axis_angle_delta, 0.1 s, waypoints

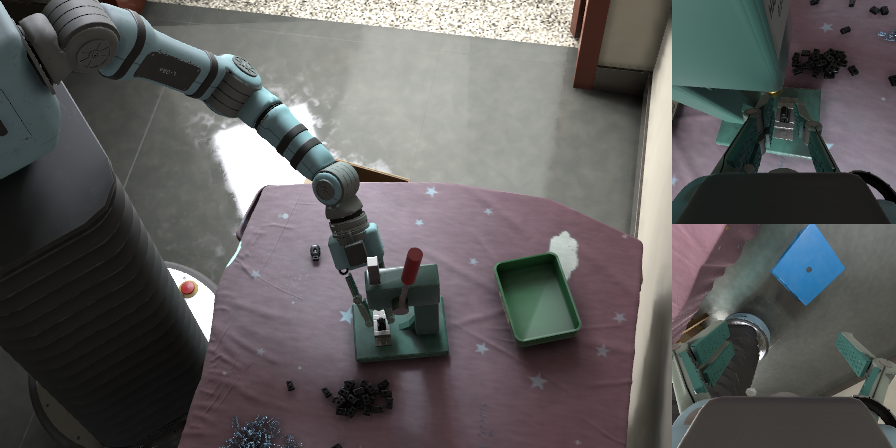R 521 -388 301, 0 0 -100, 0 -100 0, 120. L 450 417 62, 73 -17 -66, -34 -93 -14, 24. Camera 1072 126 1524, -48 19 -86, 52 85 -10

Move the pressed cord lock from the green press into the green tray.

right position: 0.0 0.0 0.0
left position: 0.0 0.0 0.0; rotation: 0.90 0.15 0.40 0.5; gripper: 0.0
